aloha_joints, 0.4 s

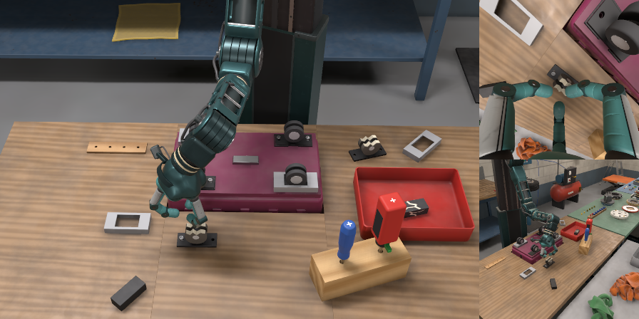R joints -12 19 83 -37 -87 -112, 514 27 87, 0 0 -100, -53 85 0, 23, tips 0 -20 137, 17 10 136, -17 10 136. Torso joints 838. Base. Camera 1216 467 1096, -64 -28 -72, -40 92 -1
[-0.218, 0.329, 1.441, -0.654, -1.514, -1.956, 0.16, 0.000, -0.020, 0.137, 0.017, 0.010, 0.136, -0.017, 0.010, 0.136, 0.838, 0.000, 0.000, 0.000]

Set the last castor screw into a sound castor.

[-0.170, 0.380, 1.246, -0.678, -1.460, -1.779, 0.16, 0.000, -0.020, 0.137, 0.018, 0.011, 0.136, -0.016, 0.010, 0.136, 0.838, 0.000, 0.000, 0.000]
